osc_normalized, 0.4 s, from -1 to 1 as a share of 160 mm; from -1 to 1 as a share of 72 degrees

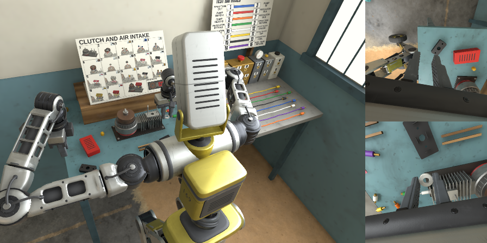R 387 -80 895, 0 0 -100, 6 100 0, 25. L 286 375 978, 0 0 -100, 97 -26 -1, 23. Base. Camera -381 362 1696, 60 -42 -68, -49 -87 10

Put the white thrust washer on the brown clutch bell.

[0.336, 0.543, 0.158, 0.000, 0.000, 0.000, 0.99, 0.000, 0.000, 0.000, 0.000, 0.000, 0.000, 0.58, 0.000, 0.000, 0.000]
